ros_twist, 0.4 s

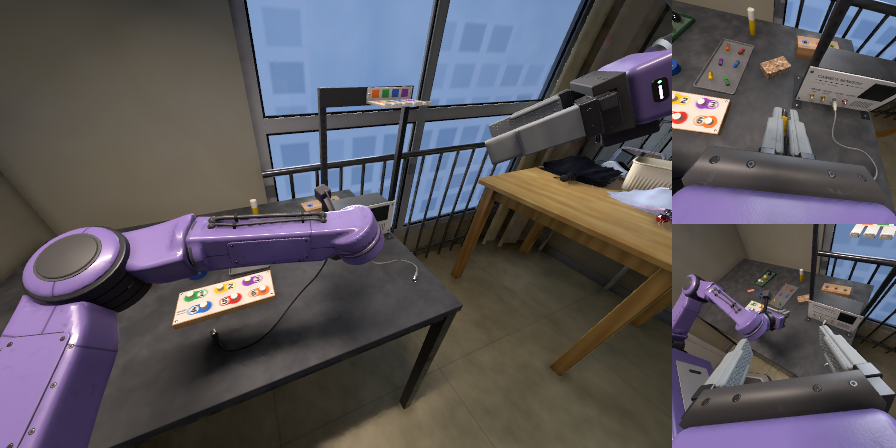R 442 -205 1182, 42 72 -55, 86 -51 0, 94. L 577 36 916, 74 29 -60, 36 -93 0, 9. Base. Camera 139 1 1256, 82 1 -57, 1 -100 0

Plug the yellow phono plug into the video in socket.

right_twist: {linear: {x: 0.000, y: 0.000, z: 0.000}, angular: {x: 0.00, y: 0.00, z: 0.00}}
right_gripper: {position: 0.094}
left_twist: {linear: {x: 0.090, y: 0.012, z: -0.131}, angular: {x: 0.00, y: 0.00, z: 0.02}}
left_gripper: {position: 0.000}
cmd_vel: {linear: {x: 0.000, y: 0.000}, angular: {z: 0.000}}
